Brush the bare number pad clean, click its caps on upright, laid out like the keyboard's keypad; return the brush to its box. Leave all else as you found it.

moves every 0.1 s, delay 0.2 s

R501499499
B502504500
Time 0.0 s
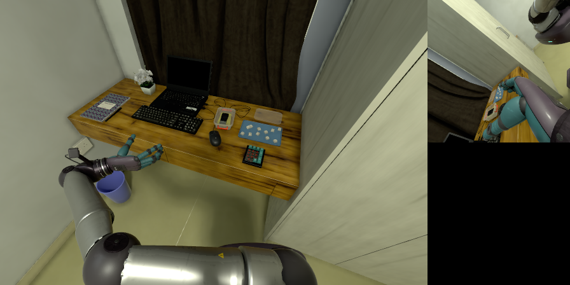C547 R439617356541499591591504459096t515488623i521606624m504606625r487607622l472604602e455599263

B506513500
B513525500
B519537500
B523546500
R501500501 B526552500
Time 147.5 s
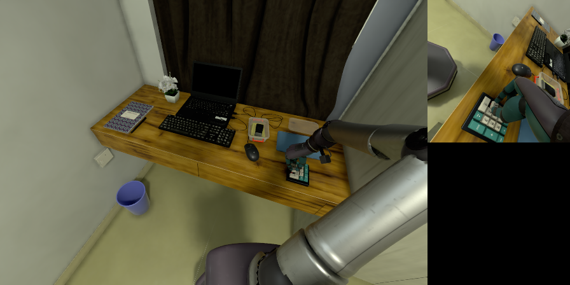C547 R588660358523597491409524533002t515533625i516557627m506544567r490541560l479540554e587551288

R498506499
R499505499
R500504499
R500503499
hold
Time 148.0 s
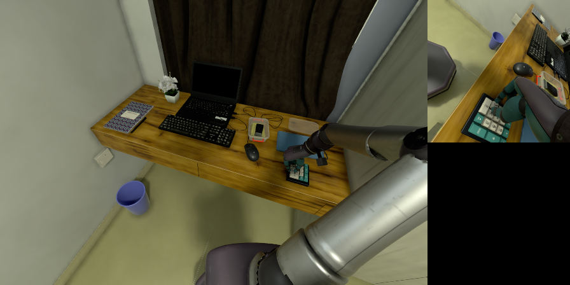C547 R587662359523597492409525534002t515533625i516557627m506544567r490541560l479540554e587551289

Ri501493498m500501499r499501499
hold
hold
hold
Rt500502499i500497499
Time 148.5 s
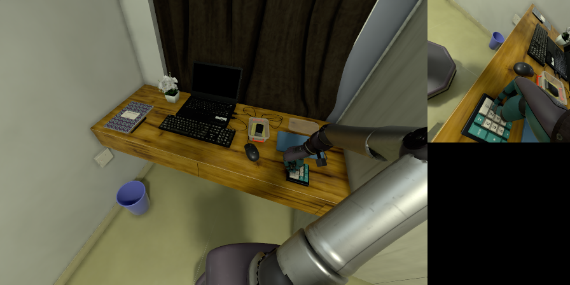C547 R587663359523597492409525534000t515538624i516554626m506545566r490542559l478540554e588551289

Rt499500500i500501500
Rt500498500i500502500
Rt500495500i499504499
Rt500488500i499512499m500500502r500500502l500500501
Rt500487500i499512499m500501503l501499503
Rt500486501i499508500m500501504l501498503
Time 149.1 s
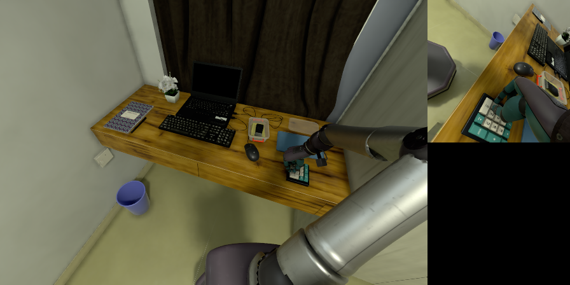C547 R587663359523597492409525534000t515537624i516556626m506545566r490542559l478540554e588551289

Rt500486501i500501500m500500502r500500502l501498503
R501496498t500486502m500500502r500500502l500500502
R500489499t500501501m500500502r500500502l500500502
R504486498500499500500t500506500r500500502
R514487496t500507500m500500502r500500502l500500502
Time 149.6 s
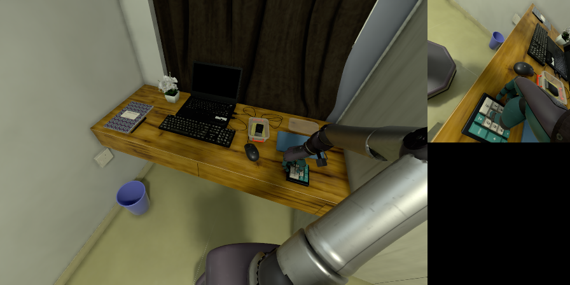C547 R587663358523597492409525534020t515521624i515566625m506545570r490541562l479538557e588551289

R518495495500499500500
R513504497r500499501
R505511498m500499501r500499501
R500514499
R499512499m500499501
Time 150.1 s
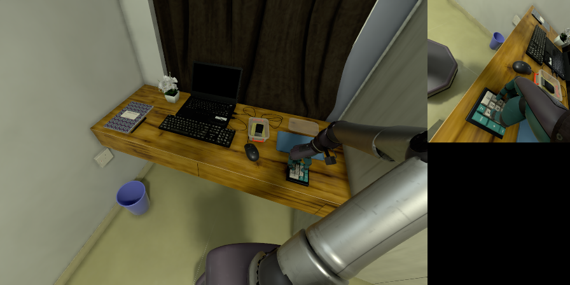C547 R592659358523597492409525533013t515527624i515566625m506545572r490541565l478539560e588551287

Ri499502501m500499501r500500501
Ri499504502
Ri499506503
Ri498507503
Ri498509503
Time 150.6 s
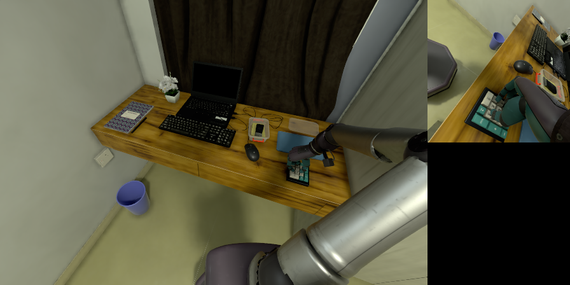C547 R592662358523597492409524533009t515527624i516560624m507543574r490540566l478539560e590552289

Ri498510503
Ri498511502
R504504498t500489500i499524501
R503495498t500482500i499536499
R502489498i500538499
R499487499501499499500i500535497
R500480500505499498500i500501500
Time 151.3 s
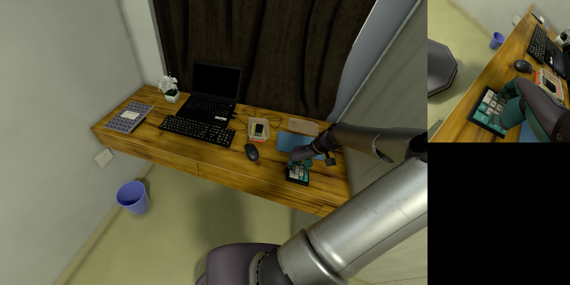C547 R592660358523597492409524533032t515515625i515581625m507543574r490540566l478539560e589552288

R502469501511498497500i500487502
R505459503518498496500i500484502
R508454505524497494500
R510455508529496493500e481480457
R512459511533495492500e488486456
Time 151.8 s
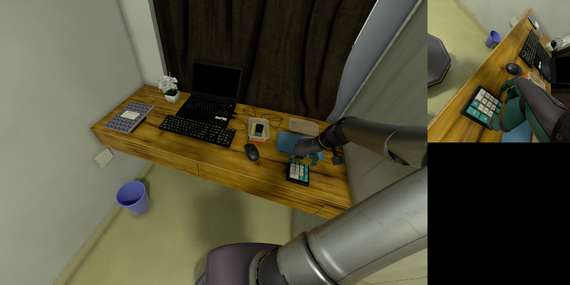C547 R594648359527596508409523535040t515509624i515586625m507543574r490540566l478539560e585546280

R513467512534495491500e501496456
R514476512534496492500e518507456
R512484510528496493500e526515462
R509491507520497495500e525516472
R505496504511498497500e517512484
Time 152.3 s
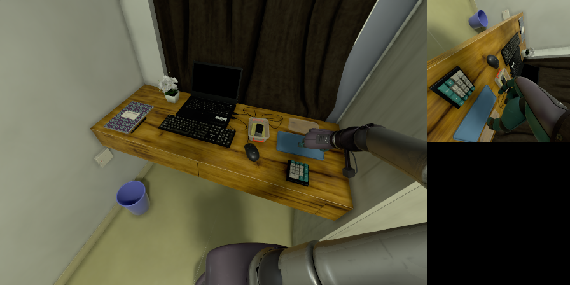C547 R600632366535576554409515538040t515509624i515585625m507543574r490540566l478539560e582541260

hold
hold
hold
hold
hold
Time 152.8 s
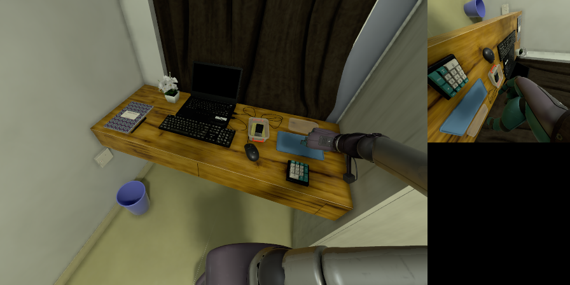C547 R601630368537567565408513538040t515509624i515585625m507543574r490540566l478539560e589546253

hold
hold
R499500500
hold
hold
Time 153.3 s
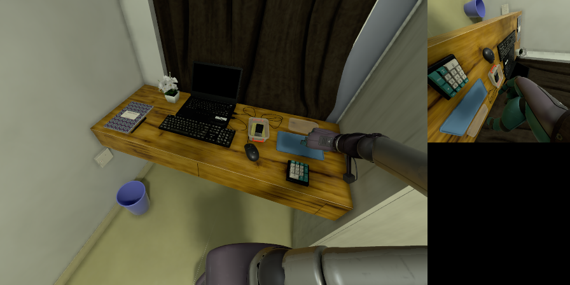C547 R601630368537567565408513538040t515509624i515585625m507543574r490540566l478539560e589546253

hold
hold
hold
hold
hold
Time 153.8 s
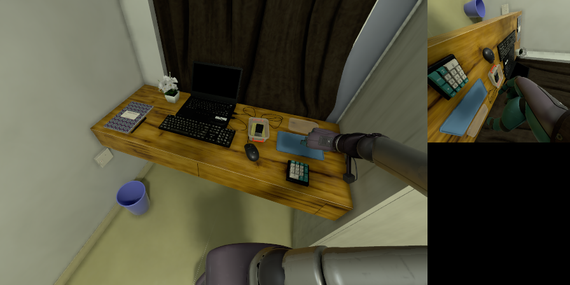C547 R601630368537567565408513538040t515509624i515585625m507543574r490540566l478539560e589546253

done
